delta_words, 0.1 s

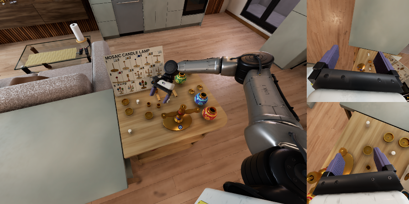R 29 539 377, -41 71 -58, -81 1 58, 78. L -405 303 -81, 0 100 0, -35 0 94, 94. Base. Camera 747, 0 84 54, 100 0 0

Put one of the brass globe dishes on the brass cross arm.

R left 49 down 30 away 3 tipaway 1 cw 9 L right 0 B500500500
